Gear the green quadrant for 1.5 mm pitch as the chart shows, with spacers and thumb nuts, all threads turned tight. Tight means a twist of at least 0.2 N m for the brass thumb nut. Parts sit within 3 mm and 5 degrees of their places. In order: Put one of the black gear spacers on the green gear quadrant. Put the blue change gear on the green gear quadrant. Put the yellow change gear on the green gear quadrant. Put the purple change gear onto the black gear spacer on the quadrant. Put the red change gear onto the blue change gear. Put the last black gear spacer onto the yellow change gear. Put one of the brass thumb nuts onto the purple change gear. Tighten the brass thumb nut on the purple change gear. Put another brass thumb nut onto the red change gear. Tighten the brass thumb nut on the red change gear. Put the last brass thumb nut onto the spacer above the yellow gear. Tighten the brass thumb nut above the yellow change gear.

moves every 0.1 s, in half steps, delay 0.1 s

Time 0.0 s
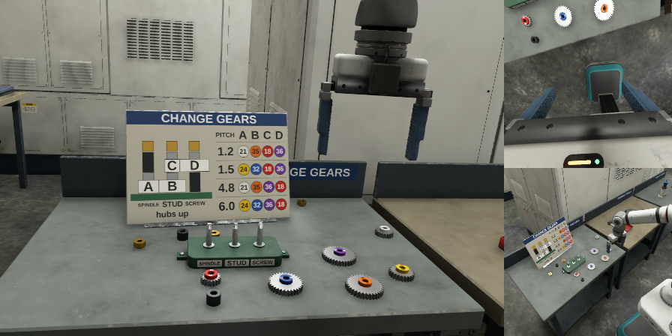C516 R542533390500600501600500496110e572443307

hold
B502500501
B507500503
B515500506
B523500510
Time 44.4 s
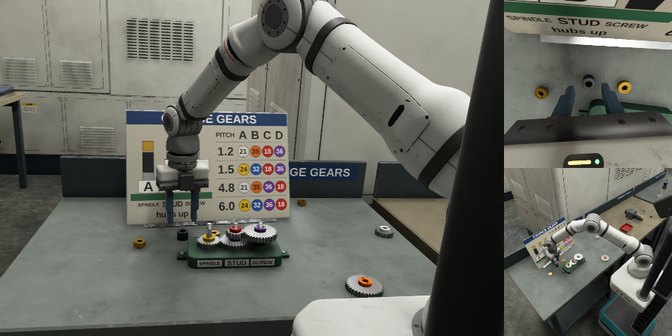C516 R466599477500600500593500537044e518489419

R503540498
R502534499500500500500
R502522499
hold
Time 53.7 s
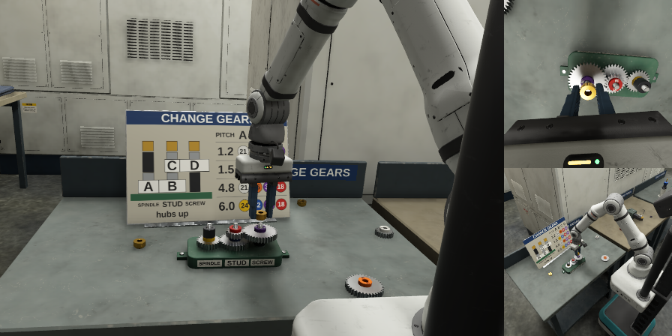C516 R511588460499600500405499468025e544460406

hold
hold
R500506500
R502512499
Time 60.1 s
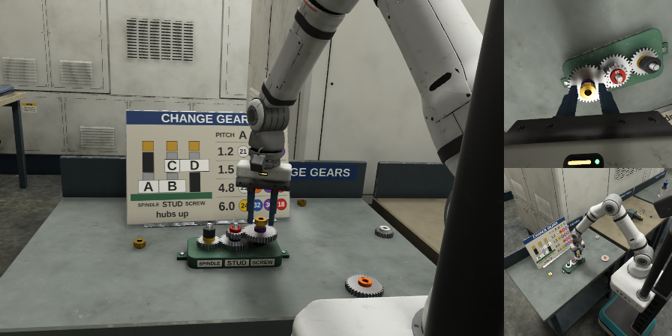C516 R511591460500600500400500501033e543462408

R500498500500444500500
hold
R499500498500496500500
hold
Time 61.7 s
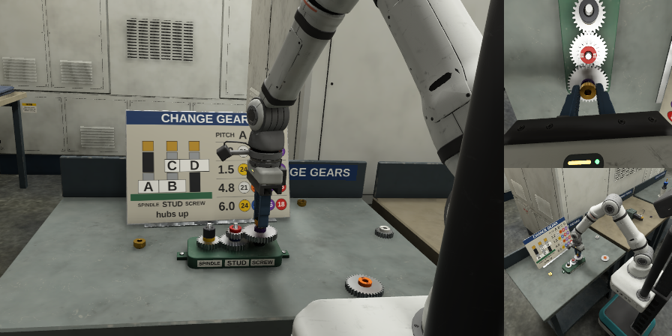C516 R511591460500600500486500599025e543462408

R500500500500620497500
R500500500500620500500
R500500500500622500500
R499500498502622499500
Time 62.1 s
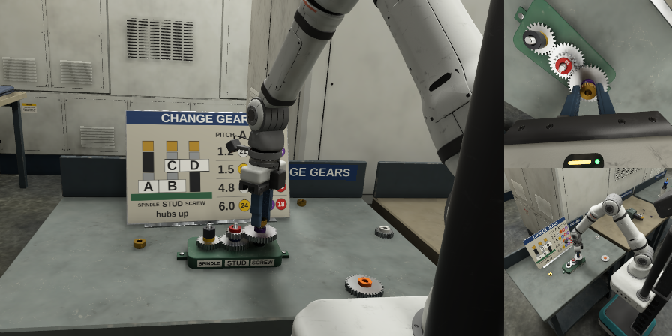C516 R511591460500600500564500577025e543462408

R499500498502620499500
R499500498502620499500
R499500498499620498500
R499500498499620498500
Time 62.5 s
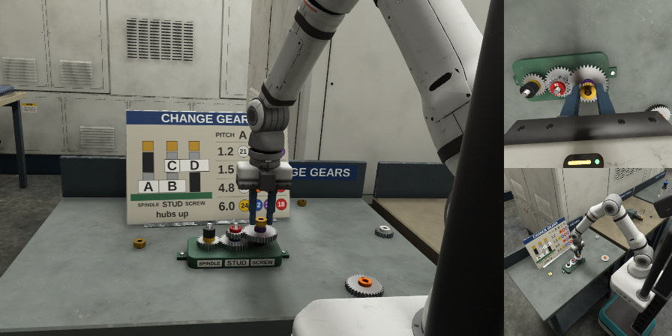C516 R511591460500600500600500504025e543462408

R499500498499620498500
R499500498502620499500
R499500498502620499500
R499500498499620498500
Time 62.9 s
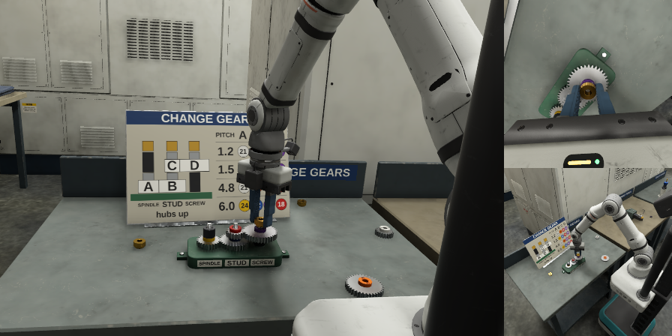C516 R511591460500600500570500429025e543462408

R499500498500620500500
R499500498500620500500
R499500498500620500500
R499500498500610500500
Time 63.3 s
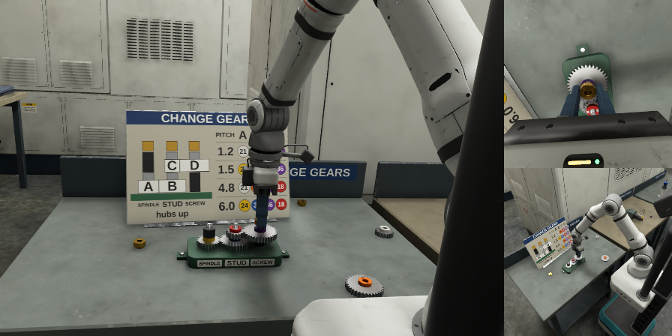C516 R511591460500600500495500400025e543462408

R499500498499586498510
R499500498500522500508
R499500498500454500500
R500500500500406500500
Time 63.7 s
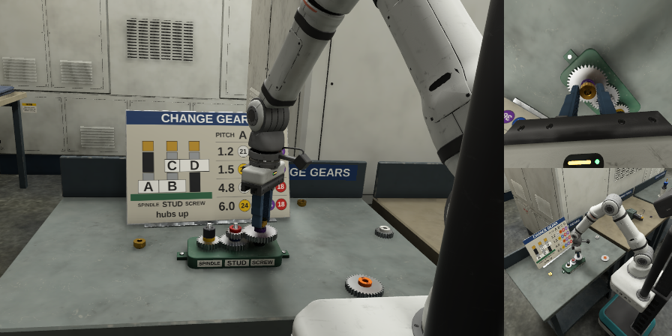C516 R511591460500600500457500410032e543462408

R500498500500388500500
R500498500498382501500
R500498500498380501500
R500500500498380501500
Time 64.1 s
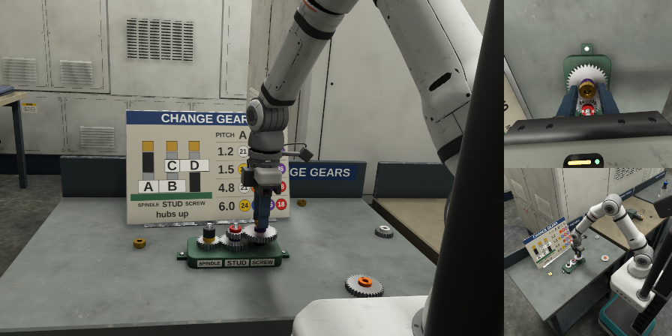C516 R511591460500600500532500405033e543462408

R500500500500380500500
R500500500501380502500
R500500500500380503500
R502500499498380501500
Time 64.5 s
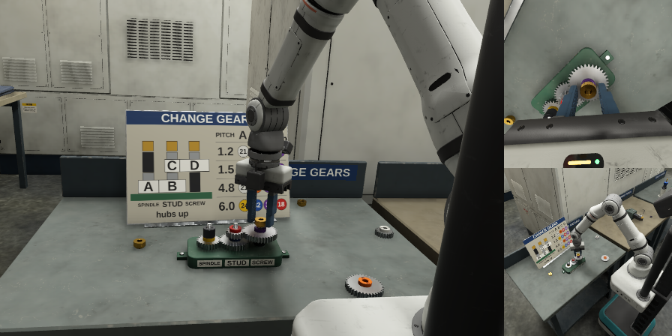C516 R511591460500600500592500460033e542462408

R500500500500380500500
R500500500500380500500
R500500500500380500500
R500500500500380500500
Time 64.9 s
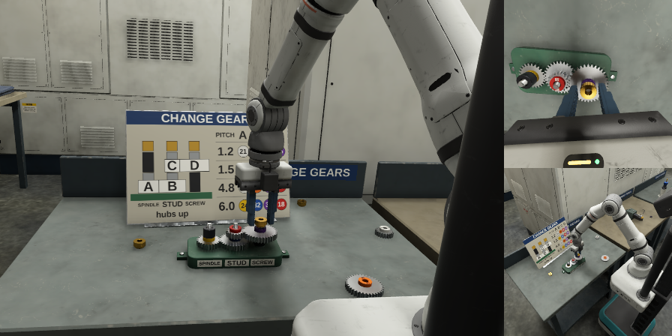C516 R511591460500600500591500541033e543462408

R500500500498378501500
R500498500498380501500
R500498500498380501500
R502500499501380502500
